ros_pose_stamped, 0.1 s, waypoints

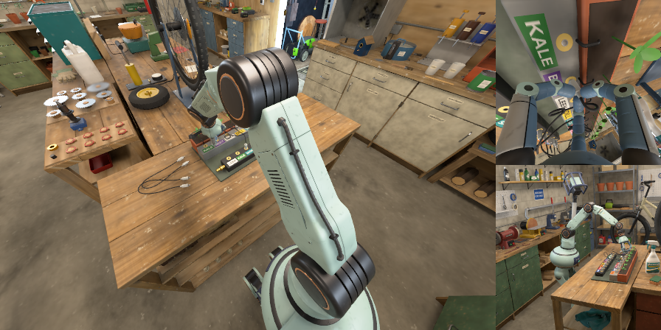R 624 -76 968, 37 -27 -89, 75 -48 46, 8, tips 0 -14 130, 8 7 133, -9 6 133. Base. Camera 33 165 1510, 50 -37 -78, -60 -80 0
pose: {position: {x: 0.6240, y: -0.0762, z: 0.9676}, orientation: {x: 0.854, y: 0.464, z: 0.102, w: 0.212}}
gripper: {position: 0.0078}
thumb: {thumb_x: 0.0000, thumb_y: -0.0138, thumb_z: 0.1304}
index: {index_x: 0.0083, index_y: 0.0072, index_z: 0.1330}
middle: {middle_x: -0.0091, middle_y: 0.0060, middle_z: 0.1332}
base: {forward: 0.0000, left: 0.0000, turn_left: 0.000}

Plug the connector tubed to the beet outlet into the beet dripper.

pose: {position: {x: 0.6233, y: -0.0767, z: 0.9655}, orientation: {x: 0.853, y: 0.464, z: 0.105, w: 0.214}}
gripper: {position: 0.0005}
thumb: {thumb_x: 0.0000, thumb_y: -0.0082, thumb_z: 0.1277}
index: {index_x: -0.0038, index_y: -0.0022, index_z: 0.1233}
middle: {middle_x: 0.0018, middle_y: -0.0012, middle_z: 0.1243}
base: {forward: 0.0002, left: -0.0001, turn_left: 0.000}
